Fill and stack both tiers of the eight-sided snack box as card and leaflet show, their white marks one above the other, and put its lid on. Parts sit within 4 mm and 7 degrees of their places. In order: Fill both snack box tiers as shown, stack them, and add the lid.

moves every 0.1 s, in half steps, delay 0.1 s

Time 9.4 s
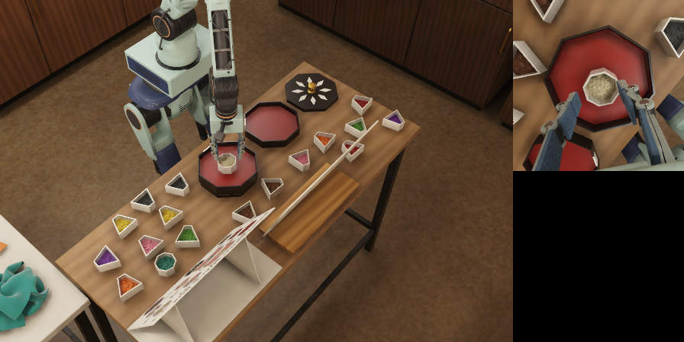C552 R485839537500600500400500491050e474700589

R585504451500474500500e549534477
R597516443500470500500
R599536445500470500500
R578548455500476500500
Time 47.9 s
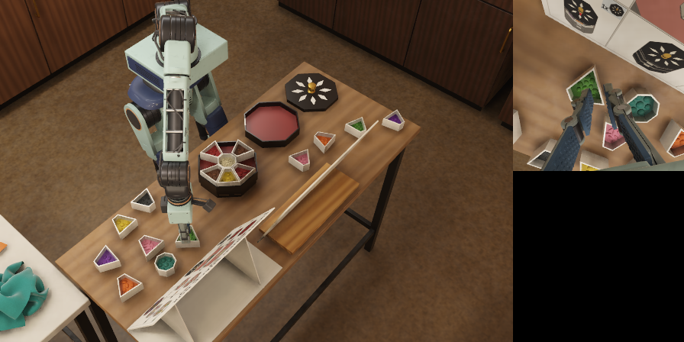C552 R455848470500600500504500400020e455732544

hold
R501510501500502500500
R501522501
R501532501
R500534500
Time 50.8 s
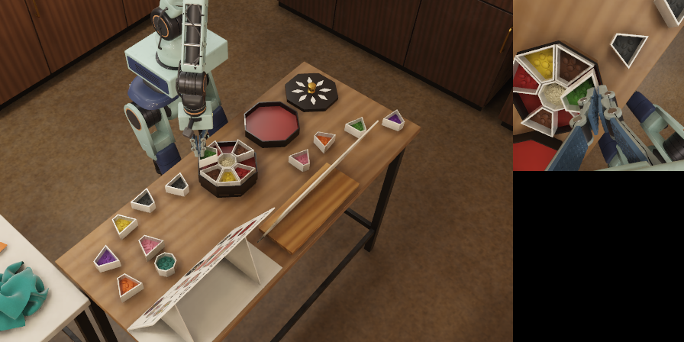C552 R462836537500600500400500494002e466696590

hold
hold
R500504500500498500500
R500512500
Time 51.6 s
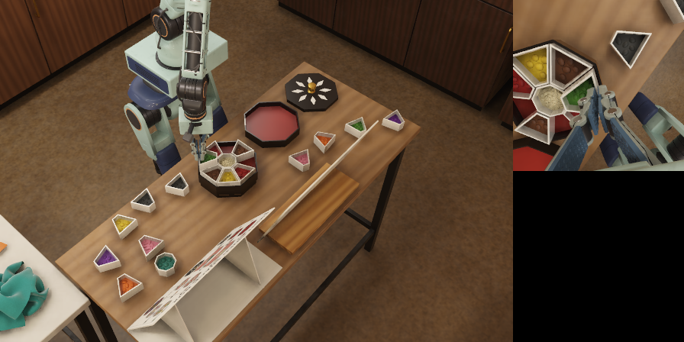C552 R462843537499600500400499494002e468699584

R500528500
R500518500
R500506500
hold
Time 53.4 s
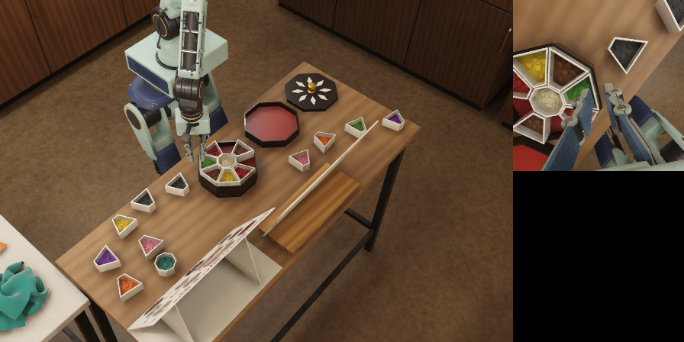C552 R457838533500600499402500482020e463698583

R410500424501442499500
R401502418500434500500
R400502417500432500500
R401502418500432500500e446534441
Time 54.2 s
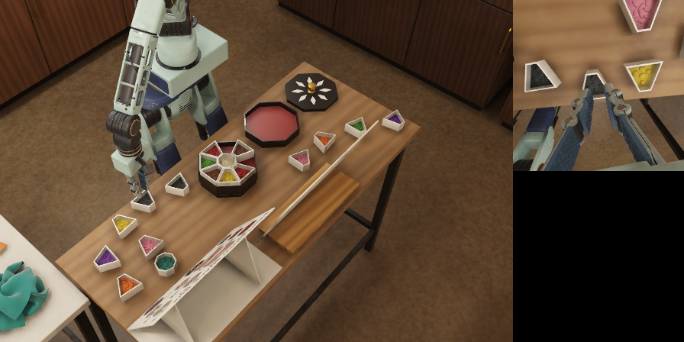C552 R415841499500600501456501410020e439714556

R458542466497476500500
R483528484497488500500
hold
hold
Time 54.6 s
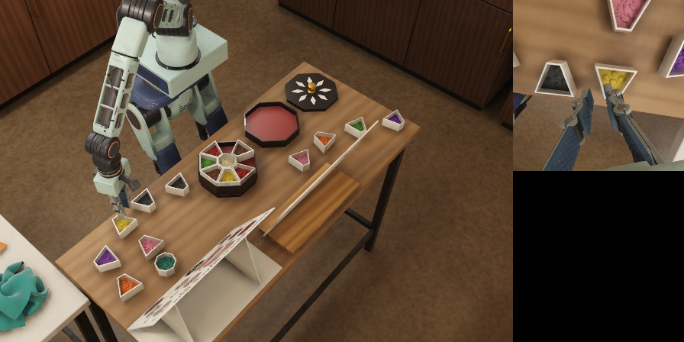C552 R407849493501600501472501404020e433720551

hold
hold
R501492499499510501500
R500486497499522501500
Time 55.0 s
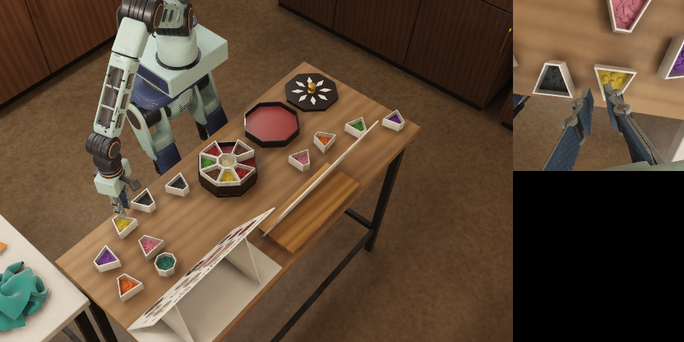C552 R407848493500600500471500404020e434719552

R501490496500542500500
R503496491500560500500
R505500489501574501500
R504500487501580501500
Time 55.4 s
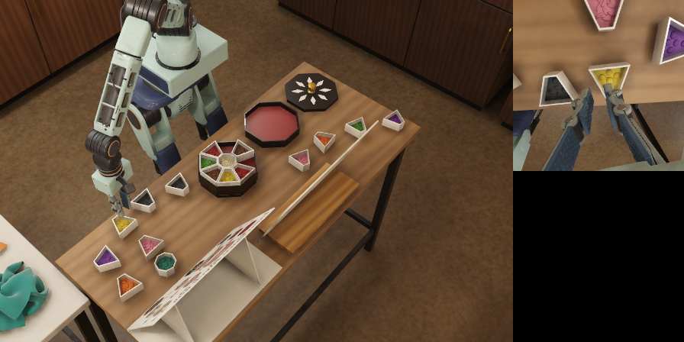C552 R408846491500600500439500421020e438720551

R505502486500584500500
R505502480500584500500
R505500480500582500500
R505500480500582500500e536524485
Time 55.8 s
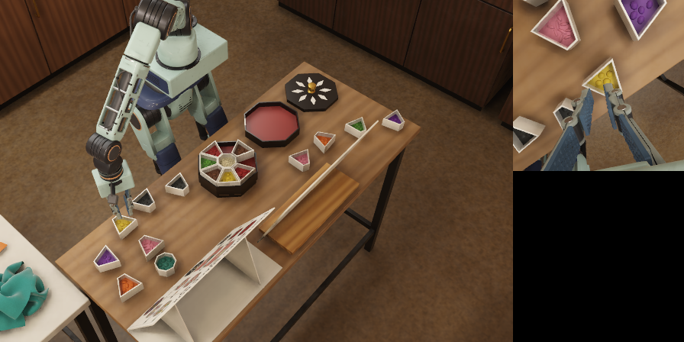C552 R409847488500600500404500472020e444724548

R505500483501584501500e538524486
R507500484500584503500
R502502489500580503500
R503502491500572500500
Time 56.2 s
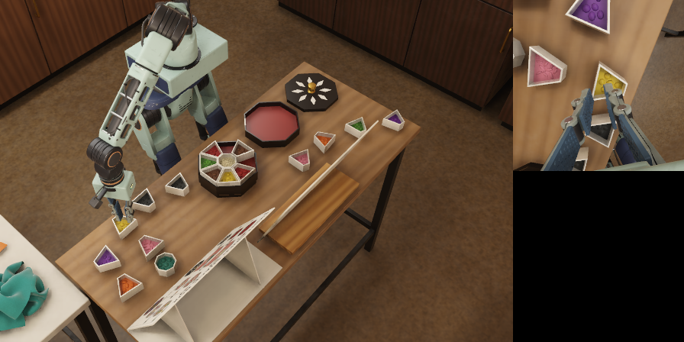C552 R410847484500600500406500534020e451729545

R503508494500550500500
R500510497500528500500
R500508500500512500500
hold
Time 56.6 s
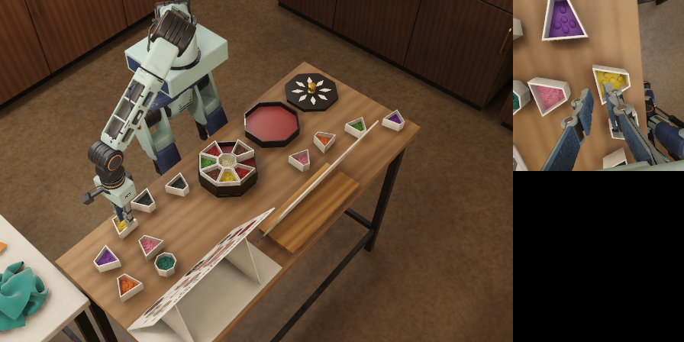C552 R410848483500600501422500562020e453732544

hold
hold
R501510499
R501522499
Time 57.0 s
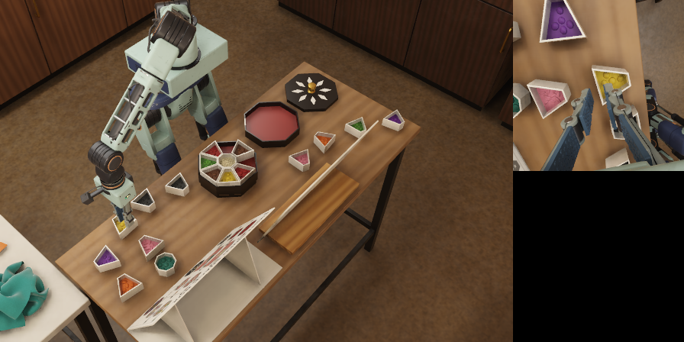C552 R410849483500600500422500563020e453732543

R501532499
R501534499
R500528500
R500516500499500501480
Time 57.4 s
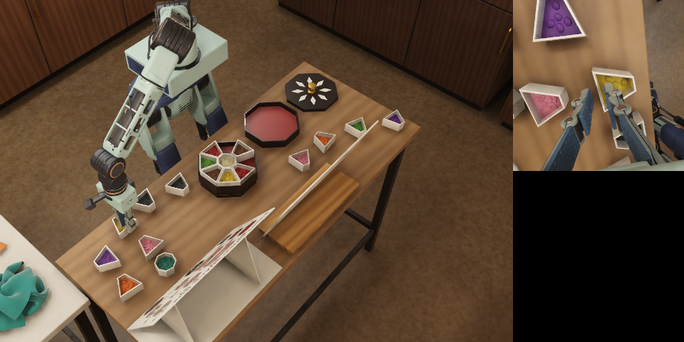C552 R411856483500600501422500563020e452736541

hold
hold
R500500500
R500498500
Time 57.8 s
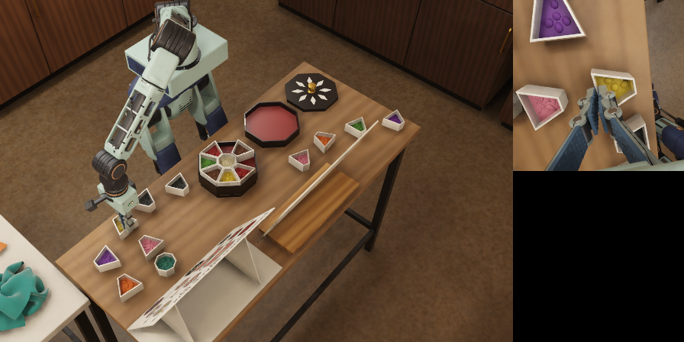C552 R411856483499600500422500563002e452736541

R501486501500498500500
R506470508500494500500
R520442522500480500500
R538420541500464500500
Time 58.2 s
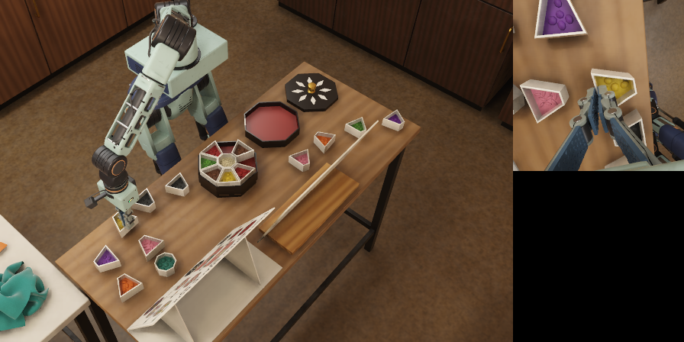C552 R412850485500600499418500557002e454730545

R559420563501446499500e530414570
R575436581503430500500
R585462591503422500500
R586482595503420500500
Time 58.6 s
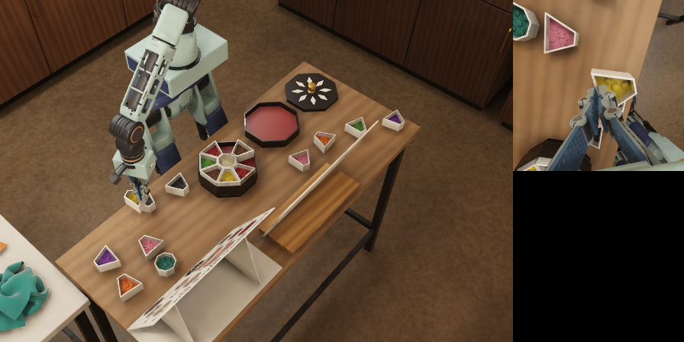C552 R428836501500600499401500512002e459711562

R586496595503418500500
R588498596503418500500
R588500596503420500500
R588500596503420500500
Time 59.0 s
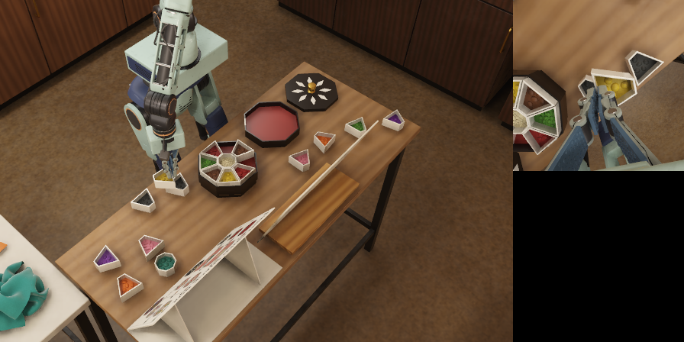C552 R447836522499600499412499453002e460700578

R588500596504420498500
R585498594503420497500
R585498594501420499500
R586500595501420499500
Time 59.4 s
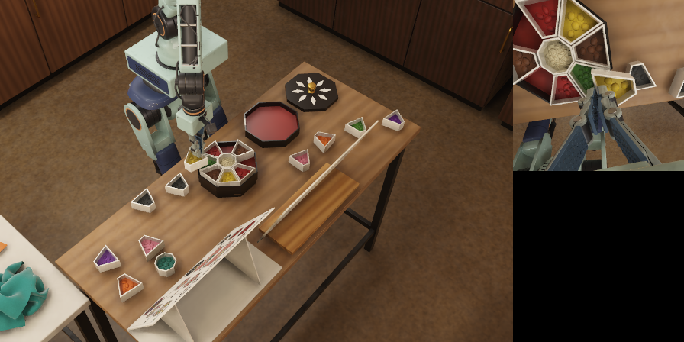C552 R466836542500600499455499411002e459694592

R581500589503426500500
R569500576503434500500
R547498552501454499500
R525498529501474499500
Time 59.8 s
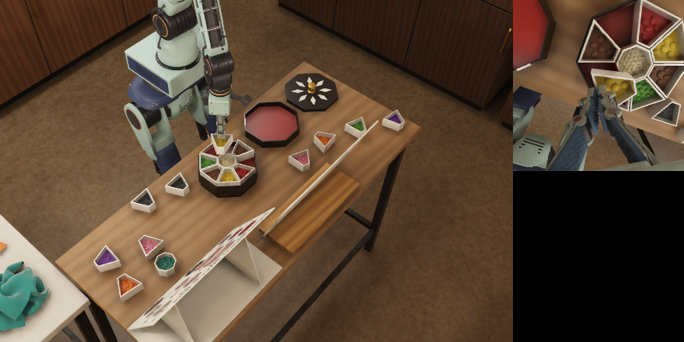C552 R481836559499600499502499400002e460691600

R510500510
hold
R501500499
hold
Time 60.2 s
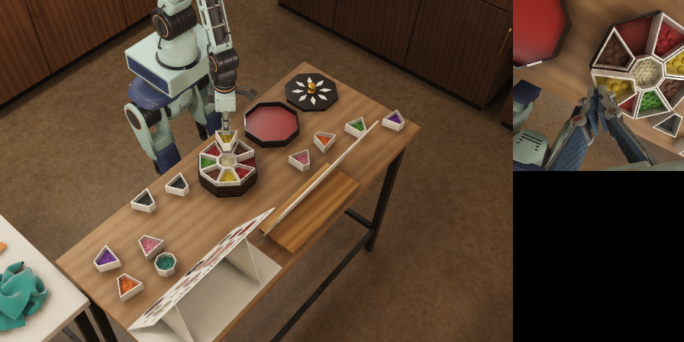C552 R482836560500600500506500400002e460691600

R500500500
R500506500
R500512500500498500500
R499522499
R499532499
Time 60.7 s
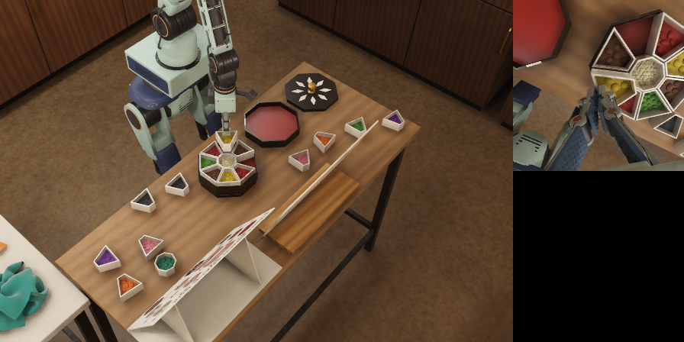C552 R482838560500600500507500400002e462692597

R500538500
R499536501
R499526501
R500514500
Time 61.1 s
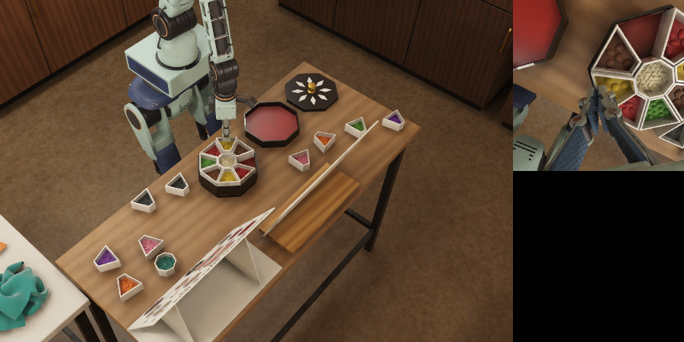C552 R482846560499600500507500400002e467696591

R500506500
hold
hold
R500500500500500500514
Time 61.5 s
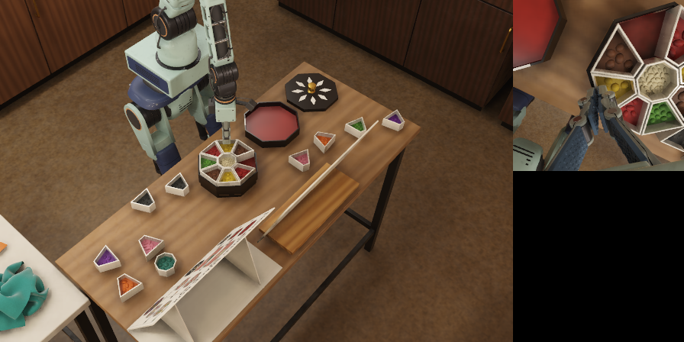C552 R482847560500600500507500400002e467696590

hold
hold
hold
R500498500
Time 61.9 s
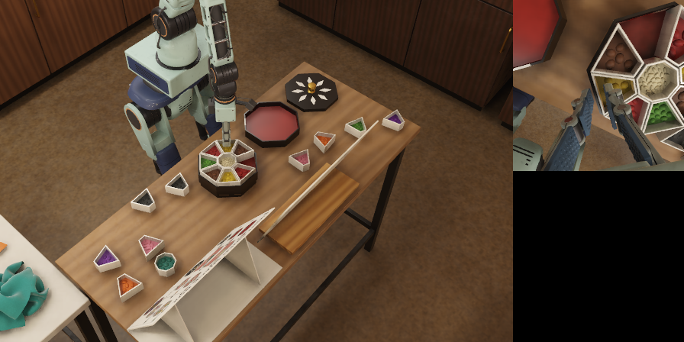C552 R482847560500600500507500400020e467696590

R500488500
R501474501
R511462505
R526458508500498500500
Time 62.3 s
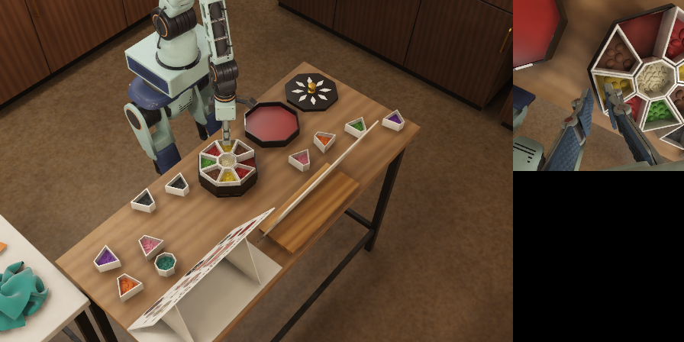C552 R482843560500600500507500400020e464694595

R553474514501496501500
R580492523501494501500e535506519
R604500529500492500500
R617500536500490500500
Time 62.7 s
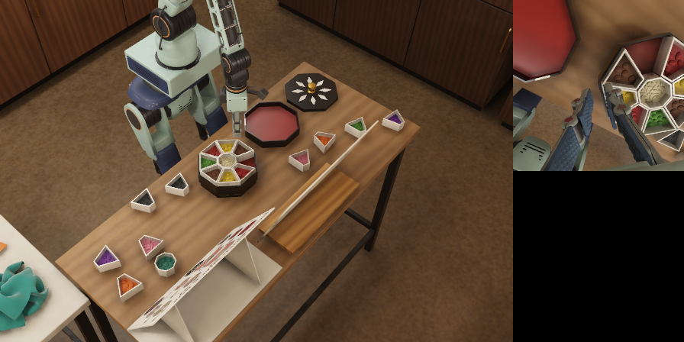C552 R496838564499600500510500401020e469694600

R621500537500486500500
R626502539501484499500
R626502539500482497500
R624500537500480497500
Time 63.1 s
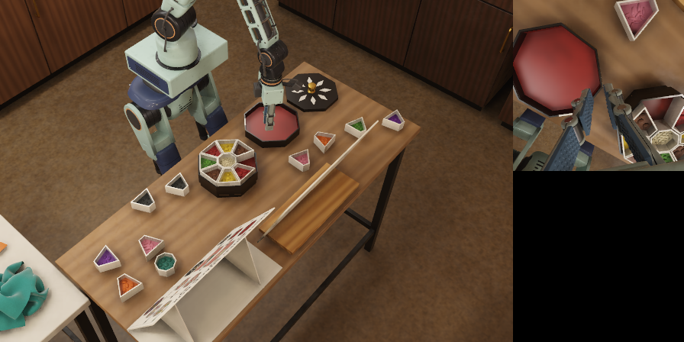C552 R523838572499600500521500402020e482699602

R623500536501478499500
R623500536501478499500
R623502539500480497500
R623502539500482497500
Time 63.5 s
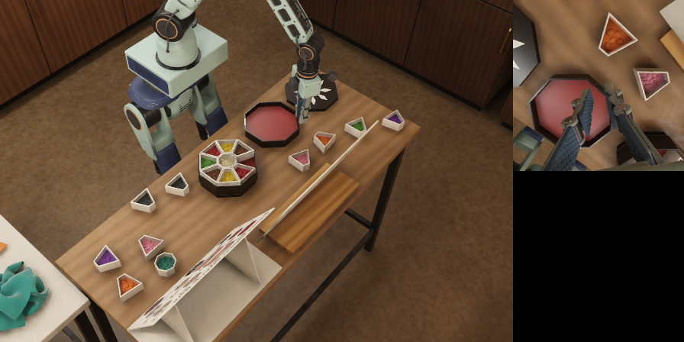C552 R550838580499600500536500407020e496707604

R623504536500486497500e564552514
R621510534500488497500e566560515
R613528535501490499500e568572512
R600546531
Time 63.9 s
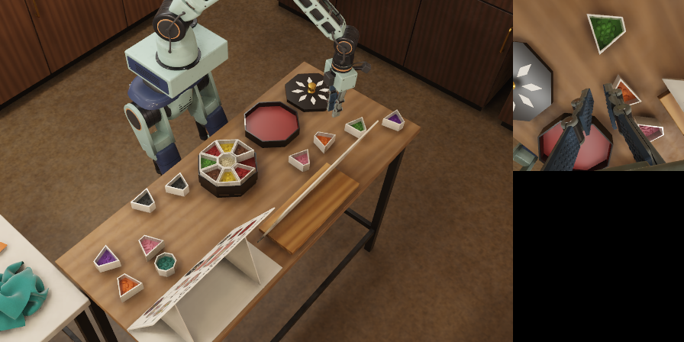C552 R576840588499600500546500411020e511721607

R567548519500498497500
R536536509
R513518501
hold
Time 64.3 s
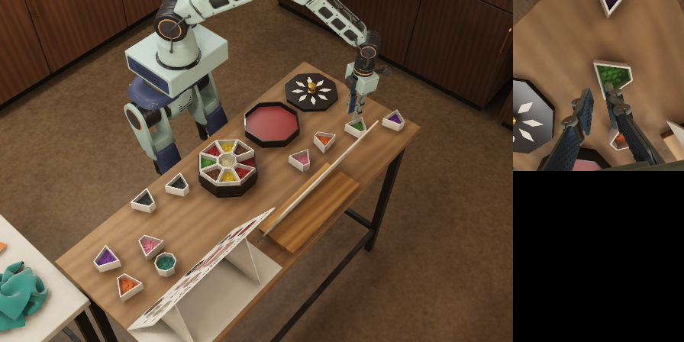C552 R589848591499600500547501412020e518731607

hold
hold
hold
R503510500
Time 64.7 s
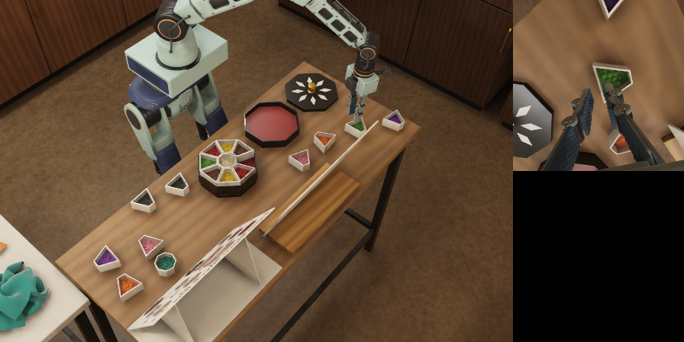C552 R589849591500600500547500412020e518731607

R506522500
R507532501
R504532501
R501524501
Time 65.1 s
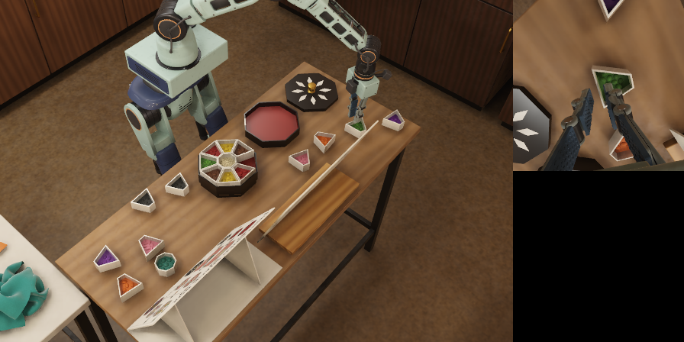C552 R590854591500600500547500412020e520735607

R500514500500498500480
R500508500
hold
hold
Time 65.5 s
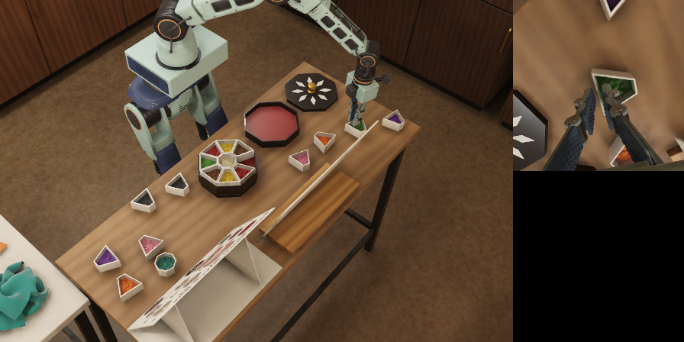C552 R591857592500600500548500412003e521736607

hold
hold
R499496499
R497482497500502500500
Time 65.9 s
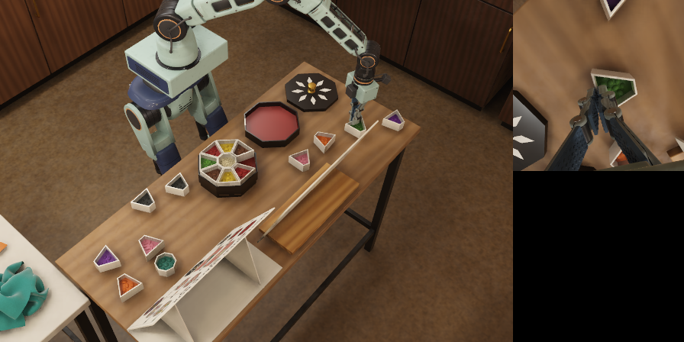C552 R590856592500600500548500412002e521736607

R490464493500506500500
R468436481500518500500
R445416465500532500500
R415420447500548500500
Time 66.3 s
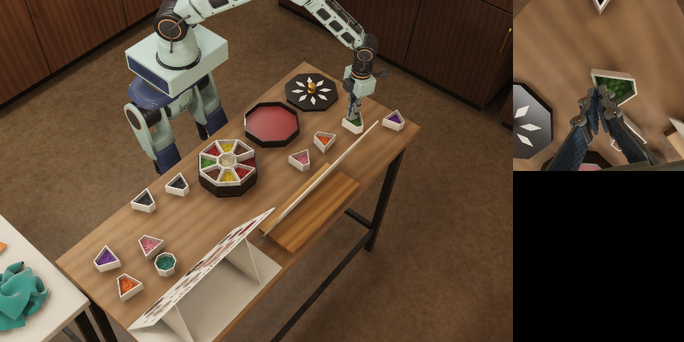C552 R584844587501600500536500407002e514725606

R393440435500564503500
R385468430500578503500
R382488427500586503500
R383498429500588503500
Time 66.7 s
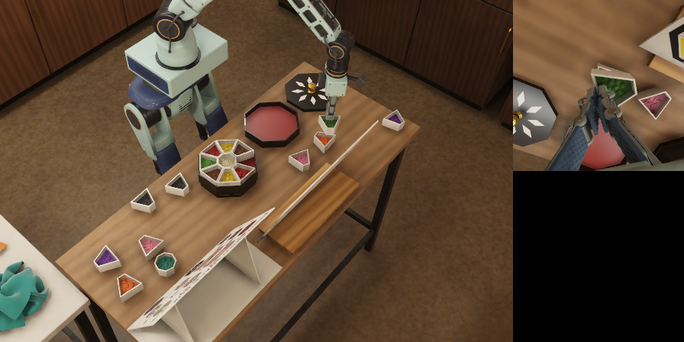C552 R559836573501600500481500402002e499710605

R383500429500588503500
R382500427500588503500e466476495
R382500427499588501500
R383498429499588501500
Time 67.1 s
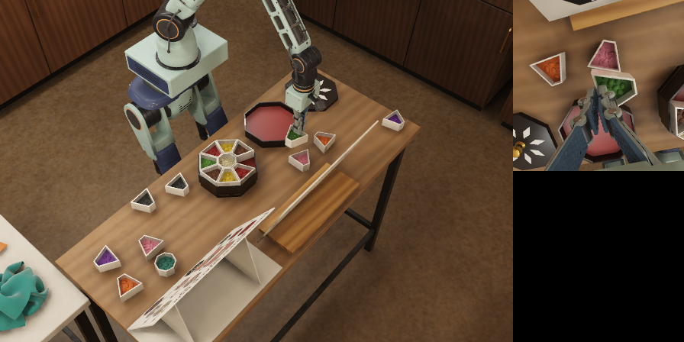C552 R534836557501600500424501435002e491704603

R383498429500586503500
R387500430500574503500
R400500439500558503500
R431500460499538501500
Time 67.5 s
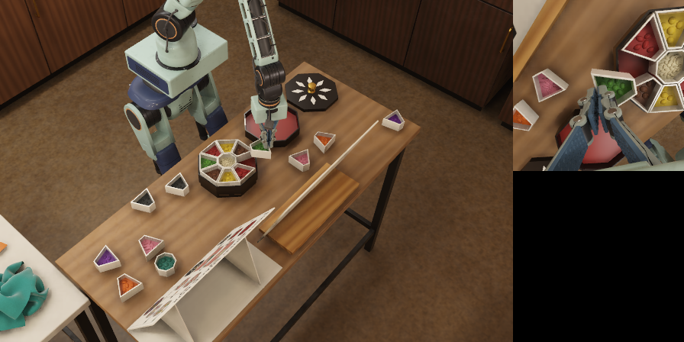C552 R510836543501600501401501485002e485702597

R463500479499520501500
R486500489
hold
R500500500
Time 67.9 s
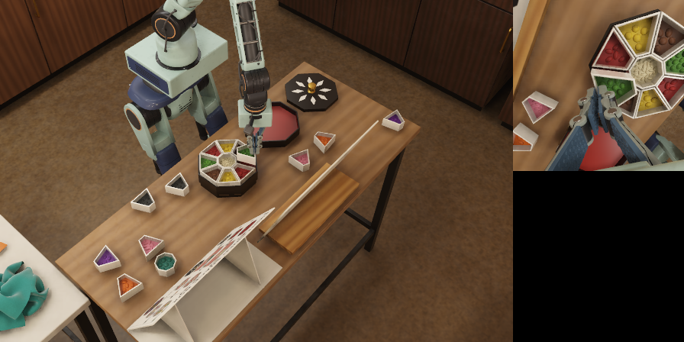C552 R504836540500600500400500494002e484702596

hold
hold
R501506501
R501512501500498500500
R501524501
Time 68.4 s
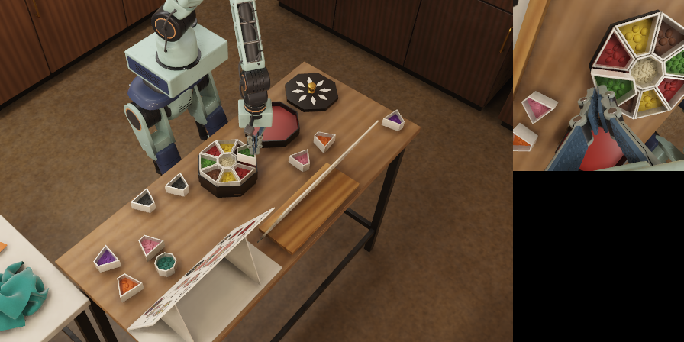C552 R504837540500600500400500494002e485702595

R500532500
R500538500
R500536500
R500526500
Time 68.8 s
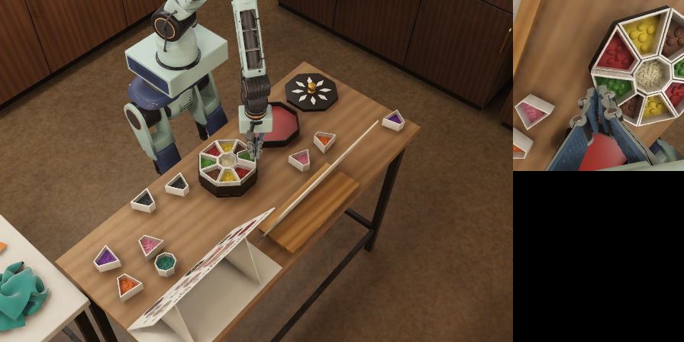C552 R505844540500600500400500493002e488706591

R499516501
hold
R500502500
hold
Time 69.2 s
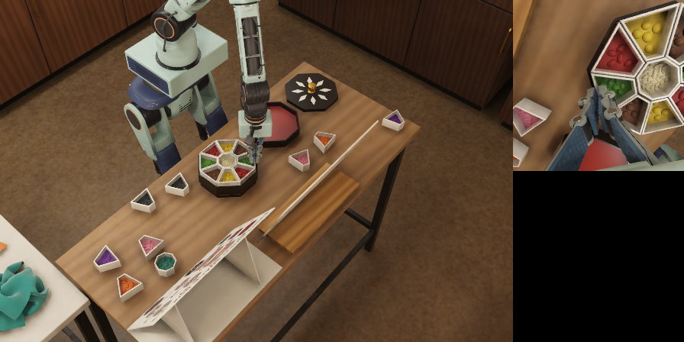C552 R504847540500600500400500493002e489707590

hold
R500500500500500500514
hold
hold
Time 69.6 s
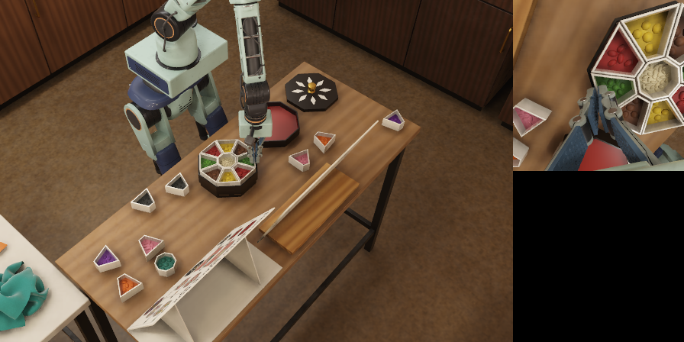C552 R505847540500600500400500493013e489707590

hold
R500498500
R501486501500498500500
R502472504500492500500
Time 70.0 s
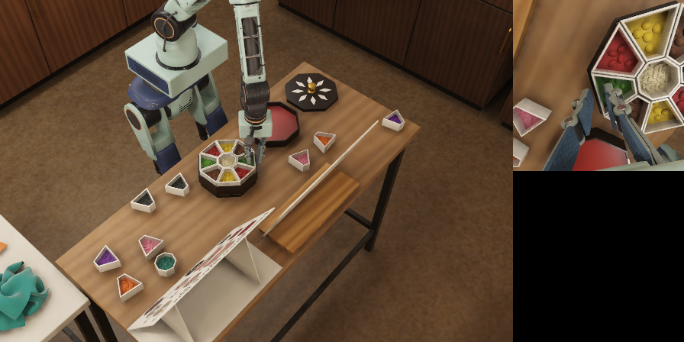C552 R505847540500600500400500493020e489706591

R505462513500476500500
R512460522500458500504
R521474536500438500500
R527490547500422500500
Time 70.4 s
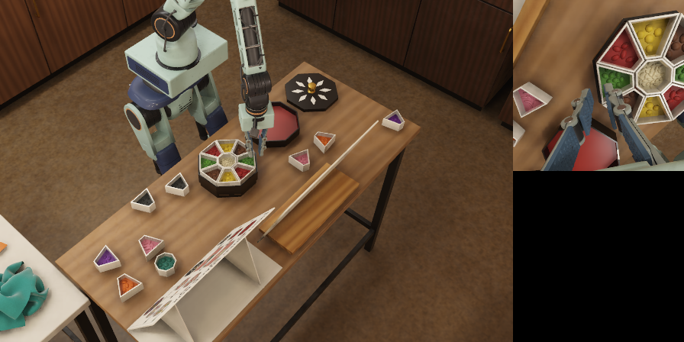C552 R506839544500600500405500470024e483701596

R532498560501414501500e492488520
R535500568501412501500e494490521
R538504571501412499500e494492519
R535510568501414499500
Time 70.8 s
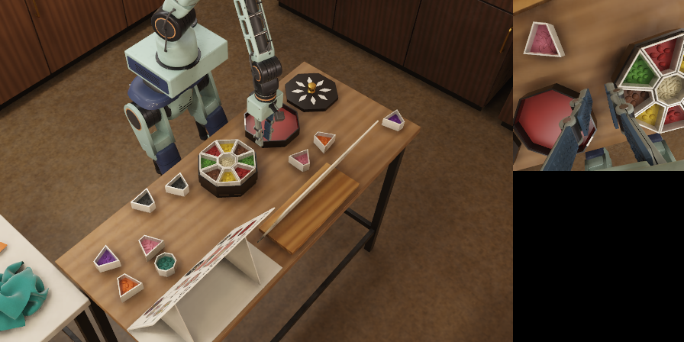C552 R514838557500600500442499418024e481699600

R529530557501418499500
R523550543500426500500
R514550526501446501500
R506534511501470499500
